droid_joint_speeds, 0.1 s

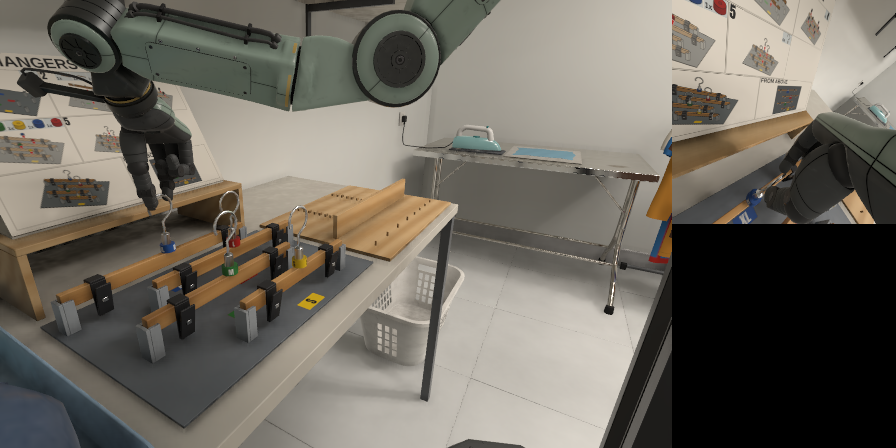R joints -41 36 65 -38 -102 87, 630 308 167, 0 -1 -100, 59 -81 0, 12, tips 25 35 148, 20 81 150, 8 52 90, -13 48 80. Torso joints 744. Base. Camera 40 607 346, 56 -75 -36, -80 -60 2

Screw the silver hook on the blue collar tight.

[0.07, -0.37, 0.63, 0.16, 0.47, -1.03, 0.88, -0.016, -0.006, 0.006, 0.000, 0.000, 0.000, 0.000, 0.000, 0.000, 0.000, 0.000, 0.000, 0.000, 0.000, 0.000, 0.00]
